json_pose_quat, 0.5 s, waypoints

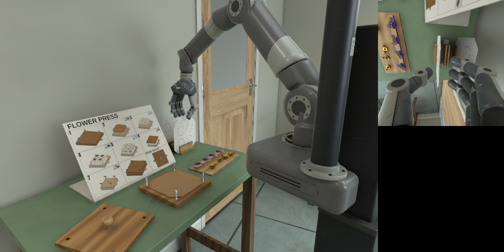R 713 -9 1007, 11 4 -99, 96 26 11, 36, tips 0 -31 176, 30 28 178, 0 28 178, -30 29 178. Base. Camera -293 671 1279, 79 -55 -27, -58 -81 -3
{"arm": {"position": [0.713, -0.009, 1.007], "rotation": [0.030, 0.606, 0.793, 0.050], "gripper": 0.036, "thumb": [0.000, -0.031, 0.176], "index": [0.030, 0.028, 0.178], "middle": [0.000, 0.028, 0.178], "ring": [-0.030, 0.029, 0.178]}, "base": [0.000, 0.000, 0.000]}

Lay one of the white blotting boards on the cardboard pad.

{"arm": {"position": [0.713, -0.012, 0.999], "rotation": [0.034, 0.611, 0.790, 0.041], "gripper": 0.028, "thumb": [0.000, -0.026, 0.176], "index": [0.030, 0.024, 0.178], "middle": [0.000, 0.024, 0.178], "ring": [-0.030, 0.023, 0.178]}}
